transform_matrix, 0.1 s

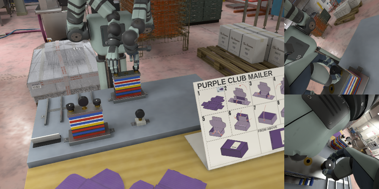R 421 -51 170, 0 0 -100, 91 -41 0, 25, tips 13 20 104, 20 57 105, 5 58 105, -9 36 47. L 422 56 171, 1 1 -100, 95 -30 1, 24, tips 13 -21 104, 20 -57 105, 5 -59 105, -9 -36 47. Base. Camera 1526 -210 648, -84 22 -49, 28 96 -4
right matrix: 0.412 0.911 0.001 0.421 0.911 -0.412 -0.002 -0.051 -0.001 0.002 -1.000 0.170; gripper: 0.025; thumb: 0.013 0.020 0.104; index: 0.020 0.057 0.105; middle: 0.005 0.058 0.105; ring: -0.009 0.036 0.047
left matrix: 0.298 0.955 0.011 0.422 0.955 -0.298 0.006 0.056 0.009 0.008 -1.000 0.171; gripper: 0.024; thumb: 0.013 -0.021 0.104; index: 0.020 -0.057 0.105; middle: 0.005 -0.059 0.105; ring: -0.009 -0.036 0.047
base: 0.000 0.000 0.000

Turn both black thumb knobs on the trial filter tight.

right matrix: 0.396 0.918 -0.004 0.421 0.918 -0.396 -0.002 -0.052 -0.004 -0.003 -1.000 0.170; gripper: 0.026; thumb: 0.013 0.019 0.104; index: 0.020 0.058 0.105; middle: 0.005 0.059 0.105; ring: -0.009 0.036 0.048
left matrix: 0.273 0.962 0.009 0.421 0.962 -0.273 0.007 0.055 0.009 0.007 -1.000 0.172; gripper: 0.025; thumb: 0.014 -0.020 0.104; index: 0.020 -0.058 0.105; middle: 0.005 -0.060 0.105
